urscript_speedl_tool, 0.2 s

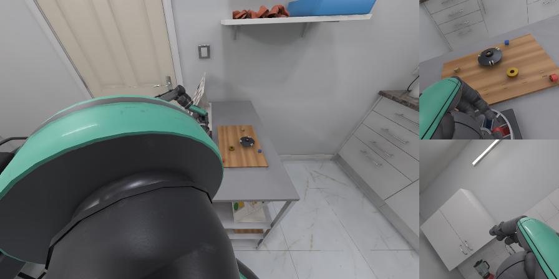R 554 -73 -81, 48 -4 88, 80 -40 -45, 96, tips 15 -12 123, 21 106 124, 4 106 125, -13 107 122, -28 104 102. L -55 454 631, 4 95 -32, -99 -1 -15, 9, tips 15 -30 125, 15 -63 125, 7 -45 63, -10 -43 56, -22 -42 50. Base. Head 63 40. Camera 569, -2 65 76, 100 3 0

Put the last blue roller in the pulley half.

speedl(in_tool([0.000, 0.000, 0.000, 0.00, 0.00, 0.00]), a=5) # right
rq_move(0) # right
set_thumb([0.000, 0.000, 0.000]) # right
set_index([0.000, 0.000, 0.000]) # right
set_middle([0.000, 0.000, 0.000]) # right
set_ring([0.000, 0.000, 0.000]) # right
set_little([0.000, 0.000, 0.000]) # right
speedl(in_tool([0.076, -0.092, -0.098, 0.09, 0.03, -0.30]), a=5) # left
rq_move(235) # left
set_thumb([0.000, 0.000, 0.000]) # left
set_index([0.000, 0.008, 0.000]) # left
set_middle([0.000, 0.005, 0.025]) # left
set_ring([0.001, 0.007, 0.019]) # left
set_little([-0.003, 0.003, 0.013]) # left
set_base([0.000, 0.000, 0.00])
set_head([0.00, 0.00])
